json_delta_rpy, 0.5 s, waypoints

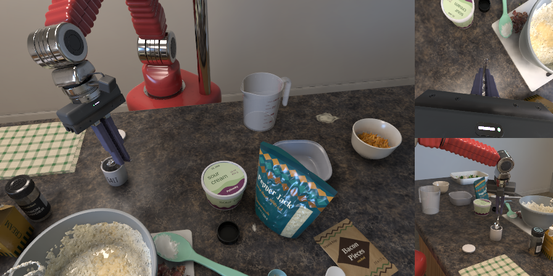R 471 355 1036, -2 27 -96, 100 7 0, 7. Camera 686 828 1547, -53 -48 -70, -64 77 -5

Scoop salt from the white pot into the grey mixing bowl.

{"arm": {"position": {"x": 0.8, "y": 16.1, "z": -14.5}, "rotation": {"roll": -18.1, "pitch": -1.4, "yaw": 0.3}, "grip": 0.00}}
